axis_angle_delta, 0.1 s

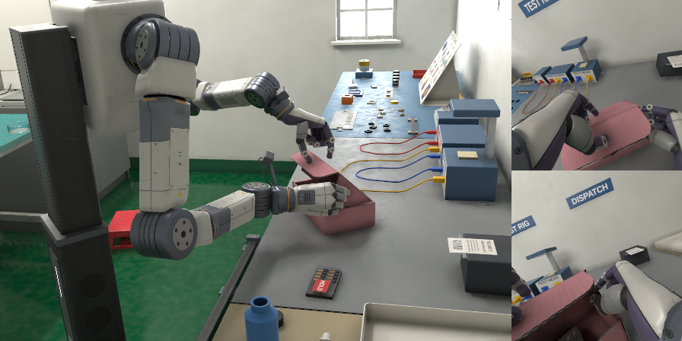R 477 -236 98, 91 17 -38, 30 -90 32, 0, tips 18 43 122, 16 59 126, 7 45 63, -10 43 56, -22 41 51. L 486 -135 170, -1 -33 -94, -97 24 -7, 25, tips 16 -19 124, 15 -75 125, 6 -43 74, -10 -40 66, -21 -39 59. Base. Camera -353 -1232 657, 48 81 -35, 85 -53 -6

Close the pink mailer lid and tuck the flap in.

right position: 0.2 0.2 -0.4; rotation: 0.13 0.64 0.75 1.0; thumb: -0.2 1.4 -0.6; index: 0.4 -2.1 -0.9; middle: 0.0 0.0 0.0; ring: 0.0 -0.1 0.0; little: 0.1 -0.1 0.1
left position: 0.4 -0.1 -1.7; rotation: 0.80 -0.60 0.07 7.1; gripper: 2.4; thumb: -0.1 0.0 0.0; index: 0.0 -0.1 0.0; middle: 0.0 0.0 0.1; ring: 0.0 0.0 0.0; little: 0.0 0.0 0.0
base: 0.0 0.0 0.0
